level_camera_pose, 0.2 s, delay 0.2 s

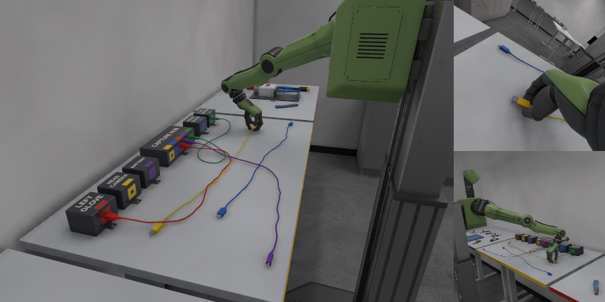R 117 502 1374, 1 100 3, 90 0 -44, 15, tips 15 31 124, 24 61 126, 6 61 125, -10 41 66. Base. Camera 517, 0 41 91, 100 1 0
R529626594501600503590500456015t500500500i500500500m500500500r500500500 B500500500

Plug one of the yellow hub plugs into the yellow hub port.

R529626593502600503590500456012t500501500i500497499m500499500
